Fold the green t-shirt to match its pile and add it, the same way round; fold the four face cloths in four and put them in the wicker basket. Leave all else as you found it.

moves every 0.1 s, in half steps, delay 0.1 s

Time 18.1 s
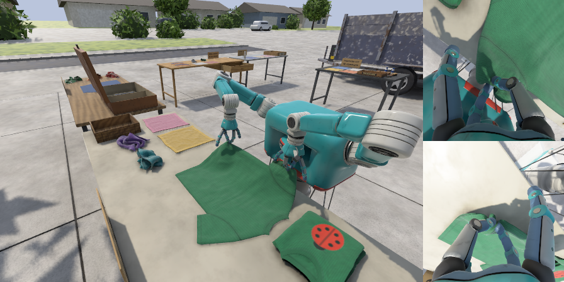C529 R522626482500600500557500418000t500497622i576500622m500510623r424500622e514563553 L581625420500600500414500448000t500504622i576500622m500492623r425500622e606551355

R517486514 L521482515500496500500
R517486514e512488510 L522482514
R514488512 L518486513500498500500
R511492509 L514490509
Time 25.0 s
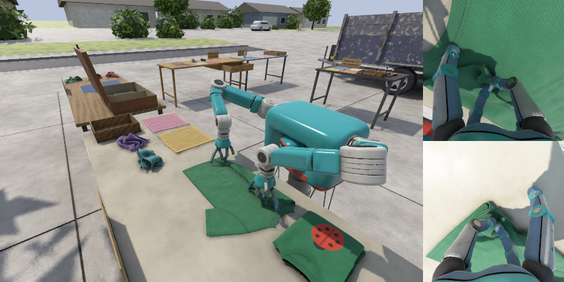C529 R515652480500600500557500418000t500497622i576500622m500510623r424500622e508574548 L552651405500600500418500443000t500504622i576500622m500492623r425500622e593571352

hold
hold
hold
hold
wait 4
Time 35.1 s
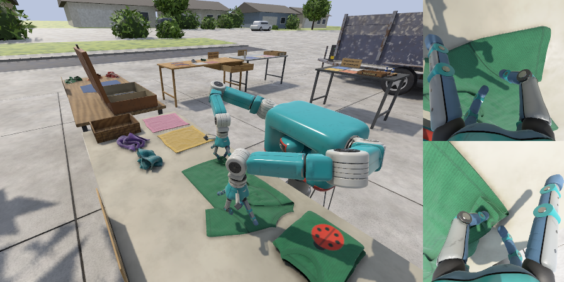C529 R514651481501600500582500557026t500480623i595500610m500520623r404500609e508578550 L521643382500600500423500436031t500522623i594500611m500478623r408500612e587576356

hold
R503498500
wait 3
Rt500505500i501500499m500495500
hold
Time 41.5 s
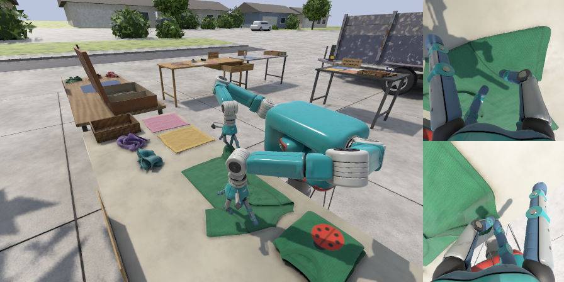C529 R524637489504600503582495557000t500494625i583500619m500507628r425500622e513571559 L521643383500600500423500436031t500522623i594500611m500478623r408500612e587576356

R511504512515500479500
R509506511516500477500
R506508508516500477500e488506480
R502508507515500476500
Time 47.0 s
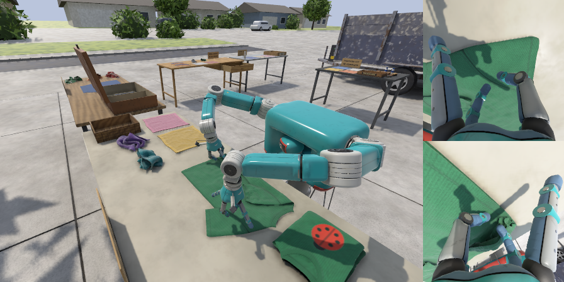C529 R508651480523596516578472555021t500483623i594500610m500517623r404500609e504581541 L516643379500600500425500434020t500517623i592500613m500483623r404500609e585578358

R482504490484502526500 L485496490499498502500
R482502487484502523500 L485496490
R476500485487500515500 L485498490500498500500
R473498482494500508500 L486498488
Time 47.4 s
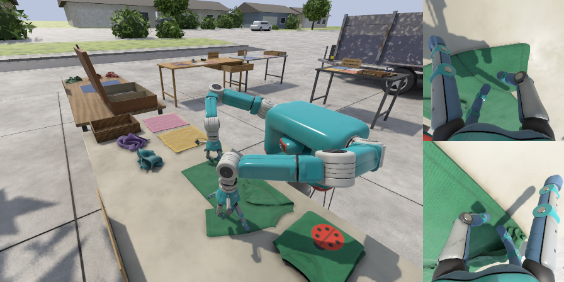C529 R503653477505600504582494557021t500483623i594500610m500517623r404500609e505580545 L512643376500600500426500433021t500517623i592500612m500483623r404500608e582579360

R470498480498500506500 L486498488500498500500
R468496479 L486496491
R468490479499500502500 L486496491500498500500
R467484477 L486500491
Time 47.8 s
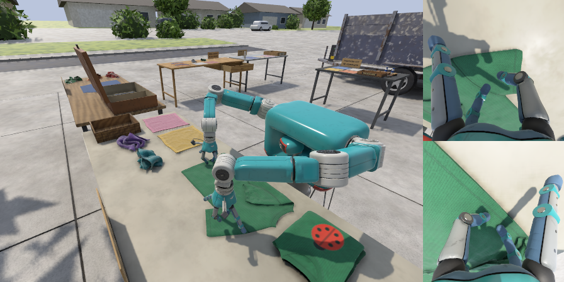C529 R496653472500600500582500557021t500483623i594500610m500517623r404500609e505581542 L509643374500600500427500432021t500517623i592500612m500483623r404500608e580581363

R462478476 L486502488499498502500
R462476476 L486502488
R462478476 L486504491500498500500
R461480478 L486506491
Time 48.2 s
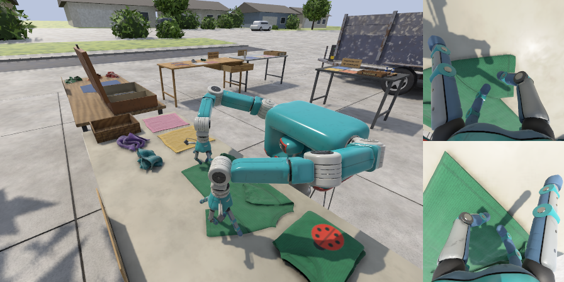C529 R488649467500600500582500557021t500483623i594500610m500517623r404500609e504581536 L506644371500600500427500431021t500517623i592500612m500483623r404500608e578584365

R461486478 L486508491500498500500
R464492478 L486508491
R465496476 L486508491
R464500478e500504463 L488506493
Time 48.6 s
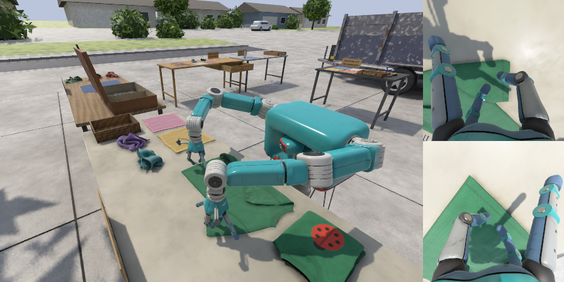C529 R479647462500600500582500557021t500483623i594500610m500517623r404500609e503582529 L502646369500600500428500430021t500517623i592500612m500483623r404500608e575588370

R464504478 L492506494500498500500
R466504479 L494504495
R470508483 L495504496
R474508484 L496502499
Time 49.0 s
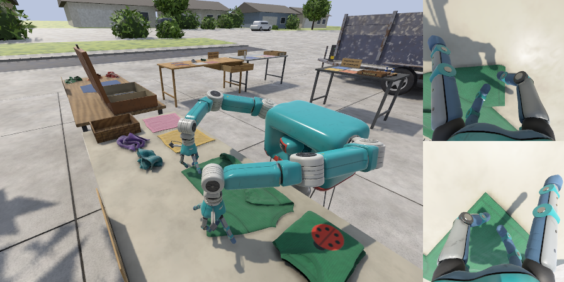C529 R471648457500600500582500557021t500483623i594500610m500517623r404500609e503584521 L500648368500600500429501430021t500517623i592500612m500483623r404500608e572591374

R483504489 L498500499
R490502494 L498498499
hold
hold
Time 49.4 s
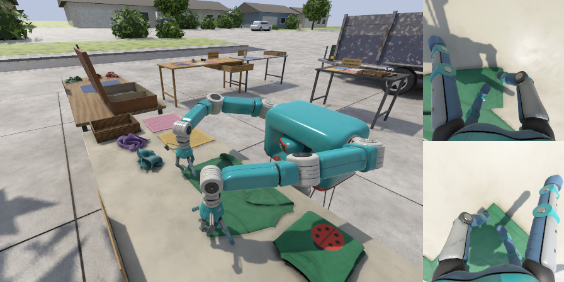C529 R466650454500600500582500557021t500483623i594500610m500517623r404500609e503587516 L499649367500600500429500430021t500517623i592500612m500483623r404500608e571593377

hold
R502502501 L502502501
R500510503 L502510501
R502516504 L503516503
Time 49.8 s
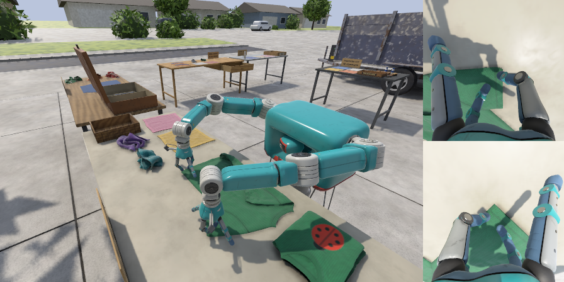C529 R466650454500600500582500557021t500483623i594500610m500517623r404500609e503587516 L499650367500600500429500430021t500517623i592500612m500483623r404500608e571593377

R503516505 L504518501
R500514506 L503514500
R500512506 L502512501
R502506501
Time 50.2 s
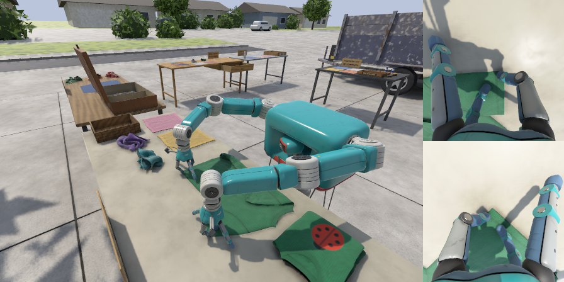C529 R466654455500600500582500557021t500483623i594500610m500517623r404500609e503589517 L499654367500600500429500429021t500517623i592500612m500483623r404500608e571595376

R502500501
hold
Rm500501501 L502502501m500498500
hold
Rm500502501 Lm500498501
R500500500 Lm500498501
R500502500
Rm500502501 Lt500501500
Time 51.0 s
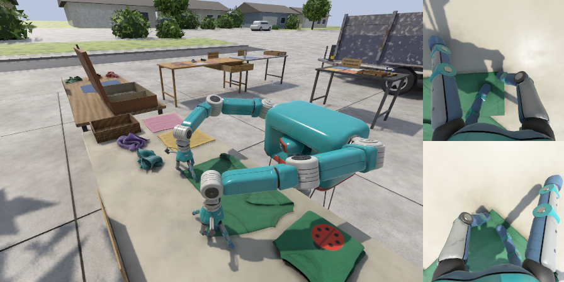C529 R466655455500600500582500557020t500483623i594500610m500516623r404500609e503589517 L499654367500600500429500429020t500517623i592500612m500483622r404500608e571595376

hold
Lm500497502
Rm500503502 Lt500501501
Rt500503500i502500498m500498501 Lt500497501m500501502
Rt500504501m500496501 Lt500496501m500504501
Rt500504500 Lt500495500m500504500
Rt500505500m500496500 Lt500494500m500505500
Rt500505500m500496500 Lt500494500m500505500
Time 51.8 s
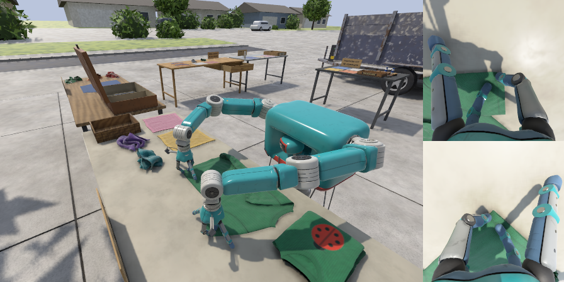C529 R466655455500600500582500557013t500487623i594500611m500513623r404500609e503589517 L499654368500600500429500429013t500513623i592500612m500487623r404500608e571595376

Rt500505500m500496500 Lt500495500
Rt500505500m500496501 Lt500495500m500505500
Rt500505500m500496501 Lt500495500m500505500
Rt500505500m500496501 Lt500495500
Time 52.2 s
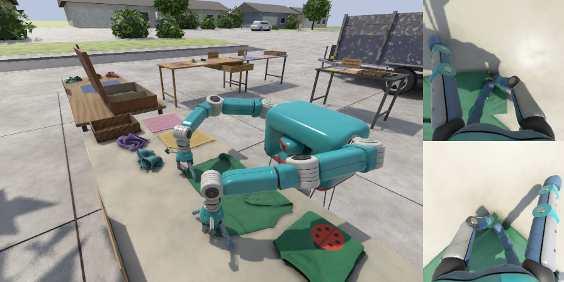C529 R466655455500600500582500557003t500492623i594500611m500508623r404500609e503589517 L499654368500600500429500429001t500506623i592500612m500492623r404500608e571595376

R502504501t500506500m500495501 Lt500495500m500505502
Rt500504499m500498499 Lt500495499m500506502
Rt500518489i501500499m500477485r501500501 Lm500507501
Rt500531475i499500501m500462464r503500503 Lt500483489i503500497m500522485r502500502
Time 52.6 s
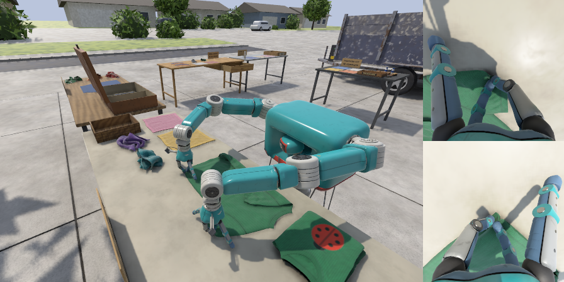C529 R466654455500600500582500557000t500493626i594500611m500507625r404500609e503589517 L499653368500600500429500429000t500504625i592500612m500496626r404500608e571595376

Rt500537464i496500503m500455446r506500505 Lt500469476i501500500m500539463r503500503
Ri495500504r507500505 Lt500462463i498500502m500547441r505500504
Ri494500504r506500504 Li496500503m500547443r505500504
Ri494500504m500456447r505500504 Li495500504r505500504
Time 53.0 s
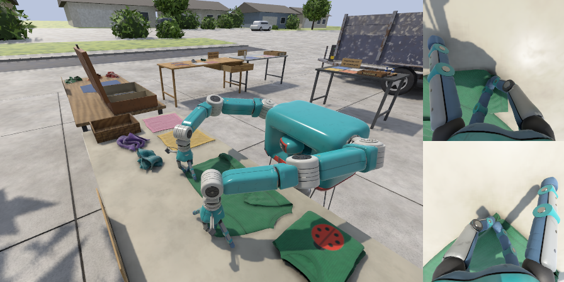C529 R466655455500600500582500557000t500495625i590500614m500507624r409500613e503589517 L499653368500600500429500429000t500503624i592500612m500497626r406500611e571595376

Rr506500504 Lt500466466i495500504m500548442r505500504
Ri494500503 Lt500467467i496500503r506500504
Ri495500503 Lr506500504
Ri495500503r504500502 Lr506500504
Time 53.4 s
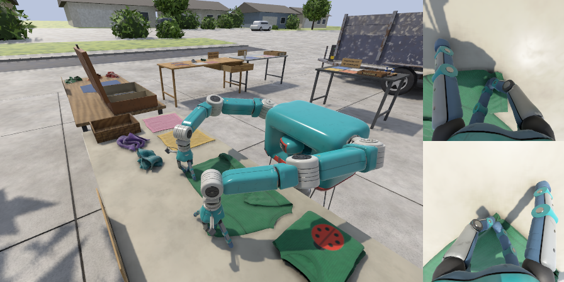C529 R466655455500600500582500557000t500495625i584500618m500507624r416500618e503589517 L499653367500600500429500429000t500500623i587500616m500496626r412500615e571595376

Ri495500503r504500502 Lr506500503
Lr506500503
Ri498500501r504500502
Lr505500502
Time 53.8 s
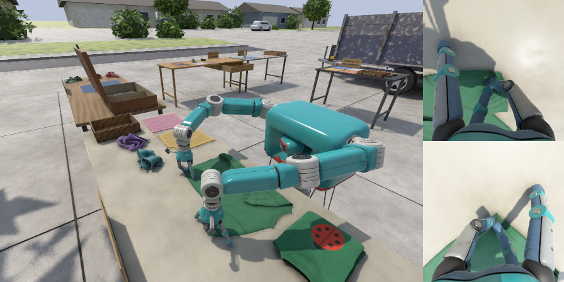C529 R466655455500600500582500557000t500495625i578500621m500507624r420500620e503589517 L499653367500600500429500429000t500500623i585500617m500496626r420500620e571595376

Rr503500501
hold
Rr502500501
Ri499500500
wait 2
Ri499500500
R500504500 L502506501
R502498501 L506500502
R505492504 L509490505
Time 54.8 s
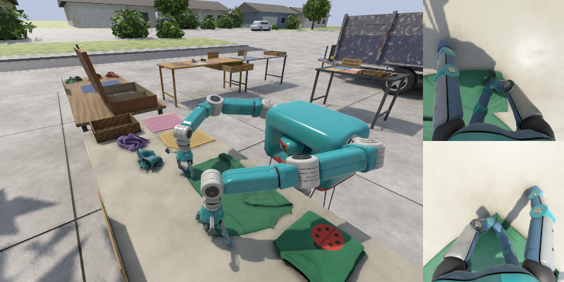C529 R466655455500600500582500557000t500495625i576500622m500506624r425500622e503589517 L499653367500600500429500429000t500500623i585500617m500495626r425500621e571595376

R506482505 L510478506
R509476505 L509470508t500468468m500549441
R507478504 L510470506
R505484504 L509478505
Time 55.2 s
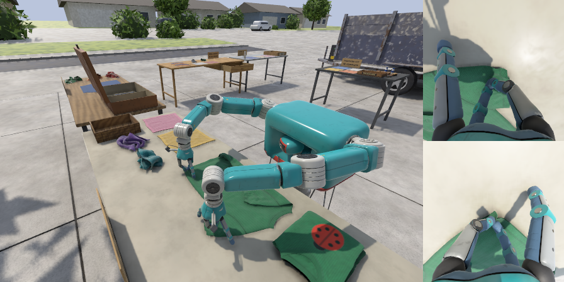C529 R467652456500600500582500557000t500495625i575500622m500506624r425500622e503587518 L501649369500600500429500429000t500500622i585500617m500495627r425500621e573591372

R503490503
Lt500504501i503500498m500502497r493500497
Lt500504500i506500495m500501497r487500493
Lt500504500i508500494m500501497r485500491
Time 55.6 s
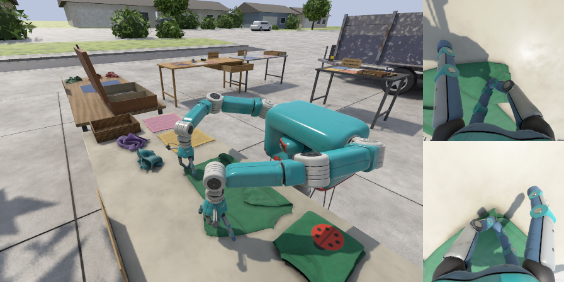C529 R468650456500600500582500557000t500495625i575500622m500506624r425500622e503586519 L502647369500600500429500430000t500501623i585500617m500495627r423500621e574588370

L502496501t500494495i505500496m500512491r493500496
Li498500502r506500503
Lt500497498i496500503m500507496r506500504
L500498500t500500499i497500502m500505497r503500502
